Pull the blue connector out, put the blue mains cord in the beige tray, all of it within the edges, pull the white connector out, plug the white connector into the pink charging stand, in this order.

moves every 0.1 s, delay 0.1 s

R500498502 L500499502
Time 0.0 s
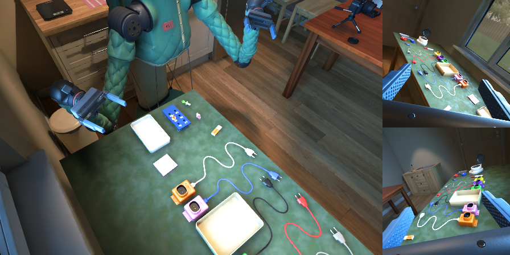C553 R437648375588507454453509412110e383758452 L578638480497507400403476501110e592748585

R500496502 L500497502
R500491501e501493500 L500492502e499494499
R500485501e501486501 L500485501e498487500
R499478502e501480501 L500478502e498480501
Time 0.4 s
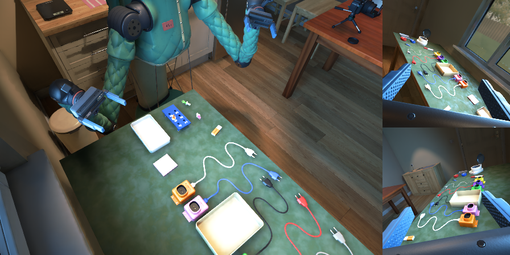C553 R437646375588507454453509412110e383757452 L578636480497507400403476501110e592747585

R499474502e500477498 L500474502e501477498
R500471502e499475495 L500471502e503475495
R500474501e499477497 L500474501e502477497
R500476501e500478499 L500477501e500479499
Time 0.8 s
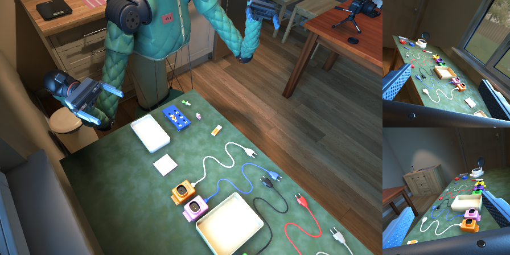C553 R437636375588507454453509412110e383747451 L578625480497507400403476501110e593737584

R500478502e501480500 L500479502e498481500
R500477502e501479500 L500478502e499480500
R500476502e501479500 L499477502e499479500
R500477502e501479501 L499478502e498480500
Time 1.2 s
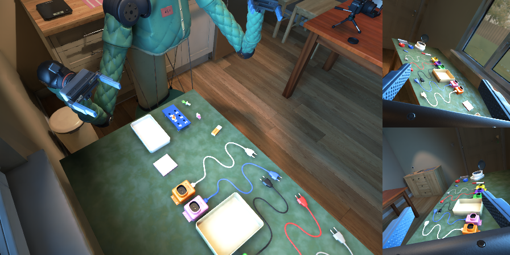C553 R437627375588507454453509412110e383738451 L578616480497507400403476501110e593728584

R500477502e501479500 L500478502e498480500
R500477501e501479500 L500477501e499479500
R500476501e501478500 L500476501e500478499
R499476502e501478500 L500476502e499478500
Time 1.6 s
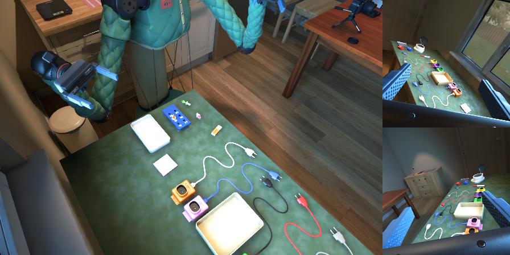C553 R437618375588507454453509412110e383729451 L578607480497507400403476501110e593719584

R499480502e502480503 L500480502e496482502
R500486502e503485505 L500486502e494487504
R500493502 Le496494503
hold
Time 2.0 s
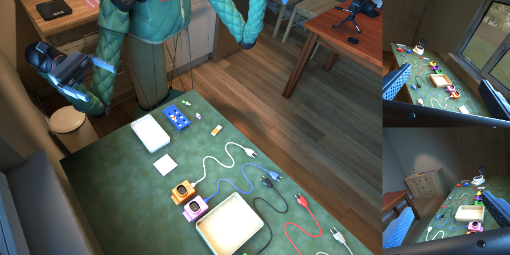C553 R437611375588507454453509412110e383721452 L578600480497507400403476501110e592711585

hold
R500497501
hold
R500498502500500500497
R501499501502503500500
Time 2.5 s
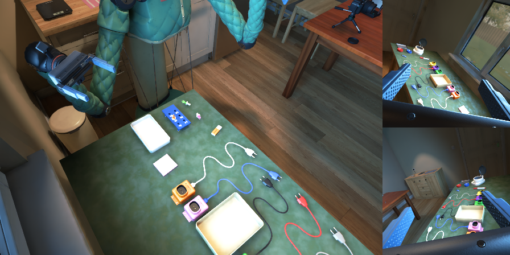C553 R437611375588507454453509412110e383721452 L578601480497507400403476501110e592710585

R501502498504507501500 L500498502
R502505495507512502493
R503508493510516502484
R505511492513521502500
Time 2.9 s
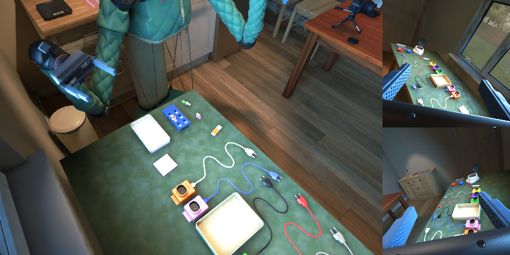C553 R438613373584511446445513417100e382721453 L578600480497507400403476501110e592710585

R506514490514523502491e500497495
R507516489515525503500e502495490
R508518489516526503491
R509519489516526503500
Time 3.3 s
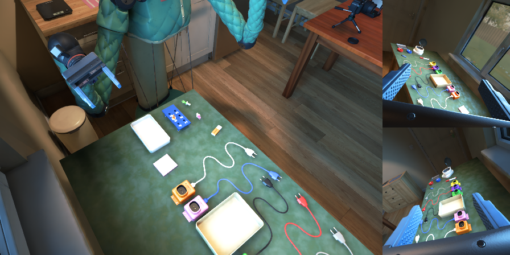C553 R440619369563526427422526443082e381719452 L578600480497507400403476501110e592710585

R510521490516525503491e492483477
R513523489516525503500e468468473
R516527488516525503493e451452467
R522533487516525503500e453441460
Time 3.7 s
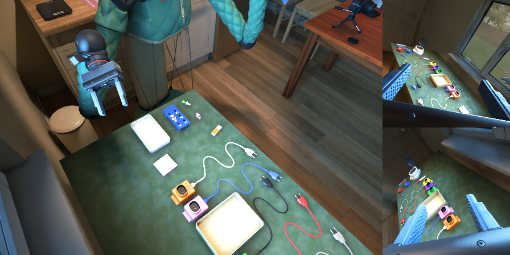C553 R445629363532547418407531482064e376712443 L578600480497507400403476501110e592710585

R528538485515524503497e467437454
R535541483513521502500e476432451
R539543483511516501500e486433453
R539542484510513501500e499439455
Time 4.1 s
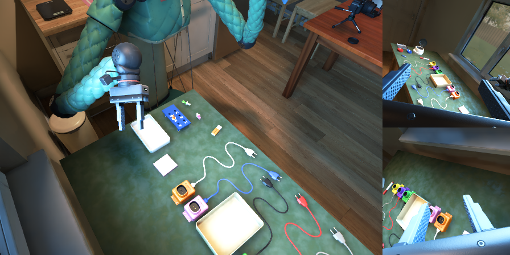C553 R456645356502564423406527521054e360686426 L578600480497507400403476501110e592710585

R536540485509512501495e515456462
R536539485508511500500e537493474
R539539485508510500500e551514481
R543542485509511500500e556514481
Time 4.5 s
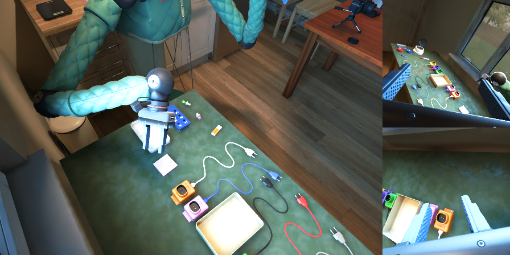C553 R471662348486572433412522542049e365669411 L578600480497507400403476501110e592710585

R543541484508512501500e551498477
R543543484508512501495e549489475
R543543484509512500500e550485476
R542542485509512500500e551484478
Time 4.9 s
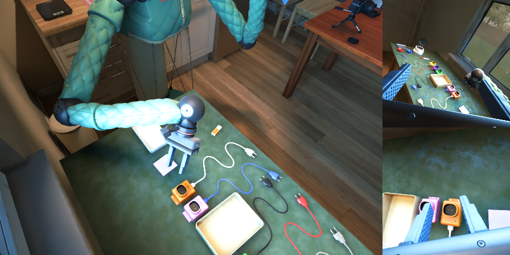C553 R489682341473579446421514559044e385669401 L578600480497507400403476501110e592710585

R543542485508512500500e555483479
R541539486508511500497e555483482
R536533487507510500500e551482485
R528525491505508500500e543484489
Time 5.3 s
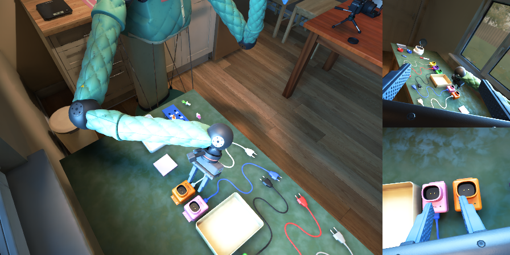C553 R505700334463584461432505574041e405662393 L578600480497507400403476501110e592710585

R520517494504505499500e532489493
R512509497503503499500e523493496
R506503500e515498498
R503499502500500499500
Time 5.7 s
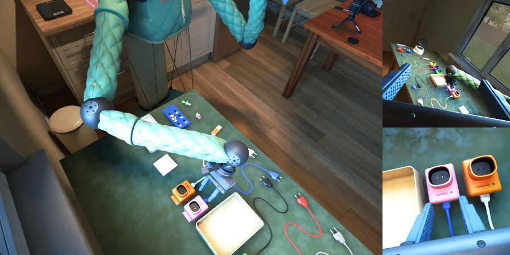C553 R514709330459586470440499580041e417656389 L578600480497507400403476501110e592710585

hold
hold
hold
hold
R499496502
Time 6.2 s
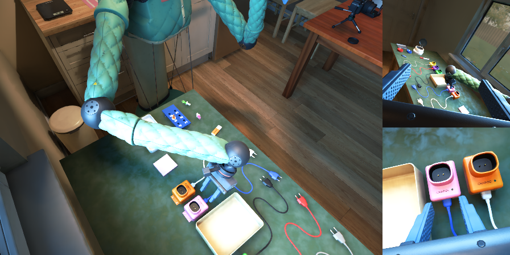C553 R515709330460587470440500580041e417656389 L578600480497507400403476501110e592710585

R499495502
hold
hold
hold
R502506502500500500496e508499500
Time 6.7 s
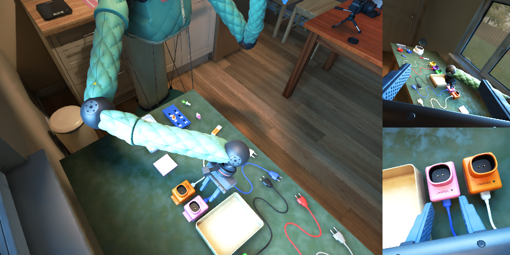C553 R515709330460587470440500580041e417655389 L578600480497507400403476501110e592710585

R503516502500501500493e511496499
R502524501e513502500
R501527500499501500500
R499525500
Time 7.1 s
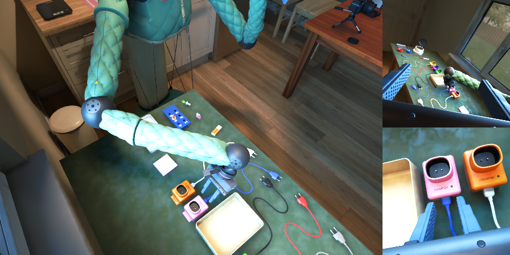C553 R515715330460587470440500580034e419654389 L578600480497507400403476501110e592710585

R497517499
R497508499
hold
R500498501
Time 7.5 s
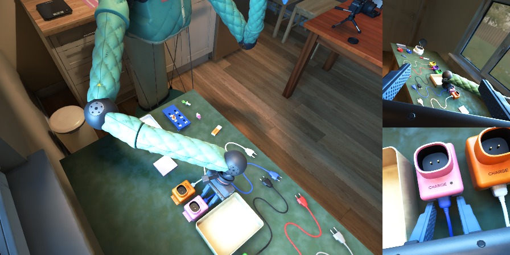C553 R515724330459586470441500581034e419657390 L578600480497507400403476501110e592710585

hold
R500498501500500500496
R499498500
R498497500500500499476
hold
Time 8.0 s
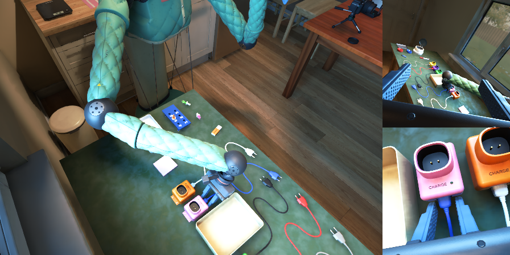C553 R515724329460586470441500580030e419657390 L578600480497507400403476501110e592710585

R499497501500500500500
hold
R500497501
R502497503
R505497505
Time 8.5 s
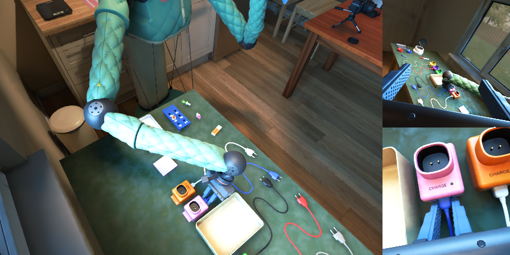C553 R515724329460587470441500580019e419657390 L578600480497507400403476501110e592710585

R509497508
R513497511
R517497515
R521497517
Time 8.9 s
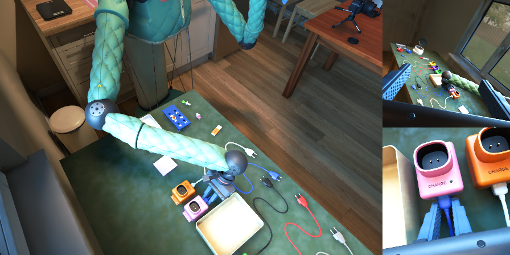C553 R516724330459586470441500581019e420658390 L577600480497507400403476502110e592710585

R516497513
R503498504 L499499501
hold
L497498500
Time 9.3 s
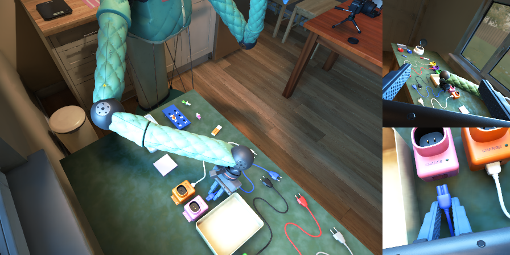C553 R521724334460587470441500580019e424659390 L578601481497507400403476501110e592710585

hold
hold
hold
R505489502
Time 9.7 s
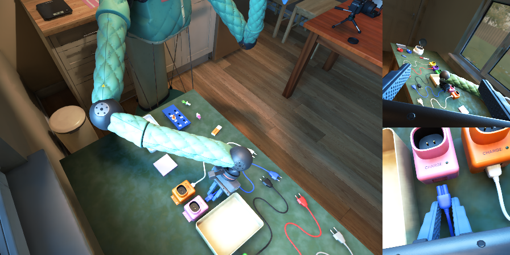C553 R521724334460587470441500580019e423659390 L578600480497507400403476501110e592710585

R510479502499500501500
R518466504498500502500e525485495
R523456505496500503500e530474492
R528446505495499503500e532474493
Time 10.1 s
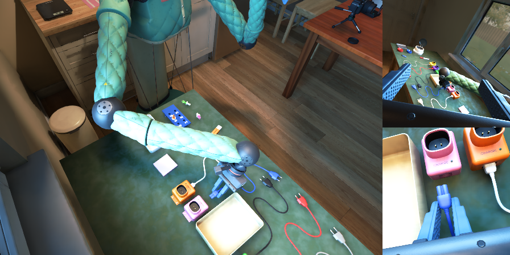C553 R526714335458585469440501580019e427656389 L578600480497507400403476501110e592710585

R530442505495499502500e535478495
R532440505494498501500
R533439505492496500500 L499498501
R532440504491495499500
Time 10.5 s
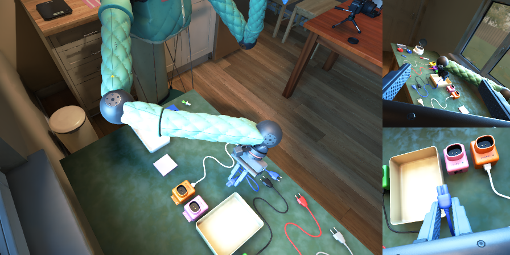C553 R539691336457581461438506579019e437644386 L578600480497507400403476501110e592710585

R534439504490494498500
R533439504491494499500
R534438505491494499500
R534439505491494500500
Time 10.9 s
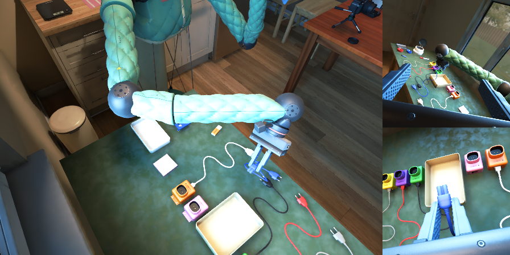C553 R553666337463576447432517572019e447634385 L578600480497507400403476501110e592710585

R533441505492494500500
R534437505492495500500
R532439505492495501500
R533439506492495502500e537464509
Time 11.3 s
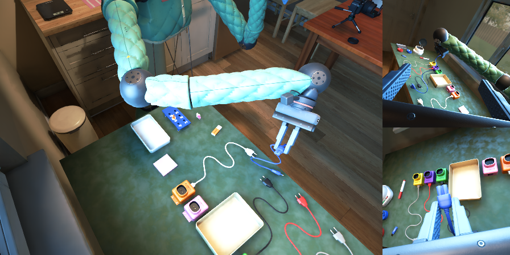C553 R568641339467569436427525564019e459623386 L578600480497507400403476501110e592710585

R532442506492495502500e534449509 Le498502501
R532440506492496502500e534431513
R531439506493496502500e534425518
R530442507494497503500e535430524
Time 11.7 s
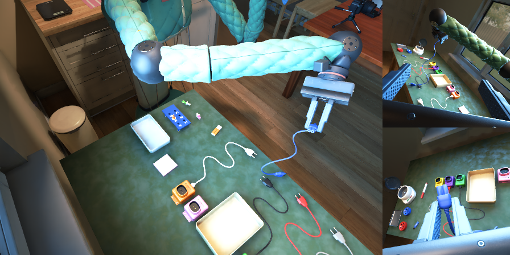C553 R581617340469560426422528556019e471601389 L578601480497507400403476501110e592710585

R525451506495497503500e533444525
R519461504496498502500e529462522
R512474503497499501500
R506486501
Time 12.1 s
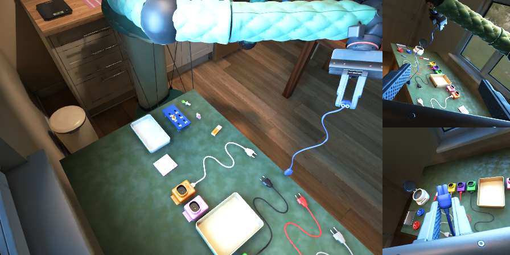C553 R591598342469554421419529552019e480575397 L578600481497507400403476502110e592710585

hold
hold
hold
hold
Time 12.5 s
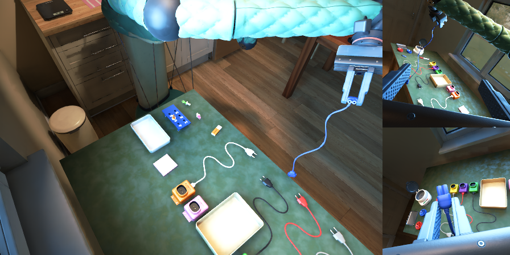C553 R592597342469553421419529551019e482573399 L578600480497507400403476501110e592710585

R499498502
hold
R499499502
hold
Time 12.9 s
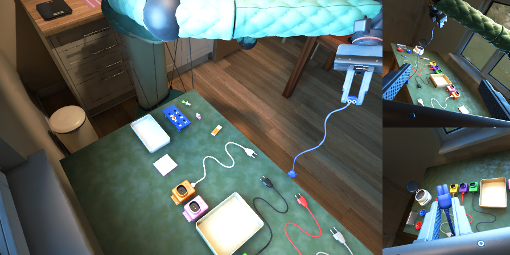C553 R592596342469553421419529551019e482573399 L578600481497507400403476501110e592710585

hold
R498498501
hold
hold
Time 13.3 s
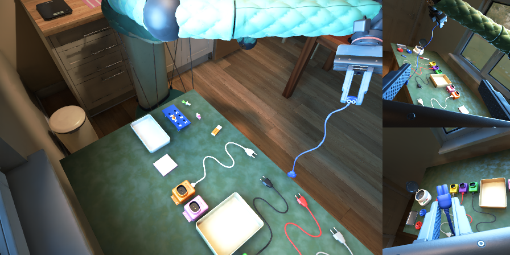C553 R592597342469553421419529551019e482573399 L578600480497507400403476501110e592710585

hold
hold
hold
hold
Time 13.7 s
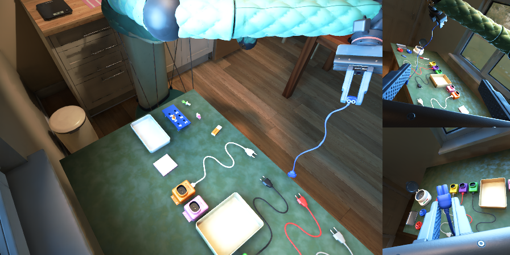C553 R592597342469553421419529551019e482573398 L578600480497507400403476501110e592710585

hold
hold
hold
hold
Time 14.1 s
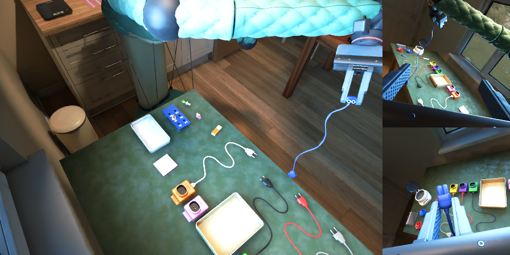C553 R592597342469553421419529551019e482573398 L578600480497507400403476501110e592710585

hold
R507492506500499500500
R514485511
R516477513499499500500
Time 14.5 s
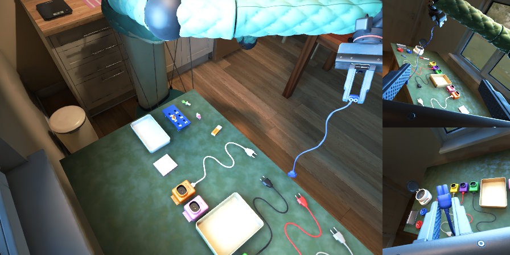C553 R593596343470553421419529551019e483572399 L578600480497507400403476501110e592710585

R513472511498499500500
R502467504
R491466497498500501500e505483510
R479468488e496478506
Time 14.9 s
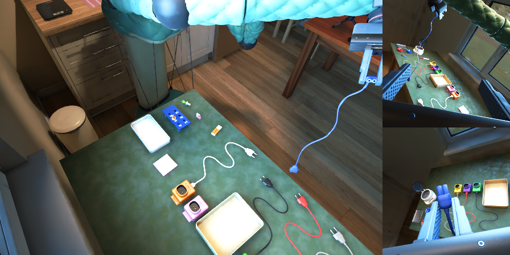C553 R598584346470551420418530549019e488568403 L578600481497507400403476502110e592710585

R472470484498501502500e489482502 L498498500
R464476479499501502500e484490495
R460482475499502502500
R455488472500503502500
